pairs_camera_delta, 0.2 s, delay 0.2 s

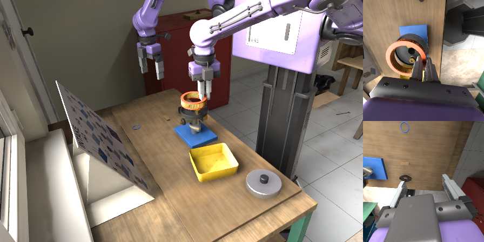R -121 -200 1068, 6 83 55, -70 -36 62, 94. L 81 -88 901, 6 83 55, 97 -18 17, 11. Base. Camera 606, -6 -83 -55

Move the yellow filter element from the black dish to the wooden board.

R: position x=+0 y=+0 z=+0 | L: position x=+14 y=+36 z=-60 rotation rx=+0.0 ry=+0.1 rz=-0.2 grip=-11 | base forward=+0 left=+0 turn_left=+0.0
